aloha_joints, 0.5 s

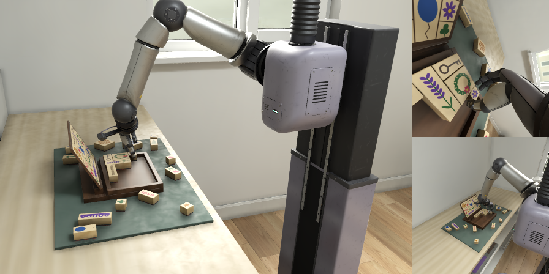R joints 123 14 -6 101 118 48 -52, 403 -350 51, -26 2 -97, -7 -100 0, 34, tips 12 17 105, 20 65 105, 5 62 106, -8 34 55. Torso joints 740. Base. Camera 702 812 580, -41 -84 -37, -90 43 3
[2.152, 0.244, -0.112, 1.763, 2.056, 0.845, -0.907, 0.42, 0.012, 0.017, 0.105, 0.020, 0.065, 0.105, 0.005, 0.062, 0.106, -0.008, 0.034, 0.055, 0.740, 0.000, 0.000, 0.000]

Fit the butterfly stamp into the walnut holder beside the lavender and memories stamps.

[2.286, 0.245, -0.304, 1.941, 1.753, 0.574, -0.818, 0.78, 0.012, 0.001, 0.105, 0.020, 0.077, 0.105, 0.005, 0.077, 0.106, -0.008, 0.034, 0.055, 0.739, 0.000, 0.000, 0.000]
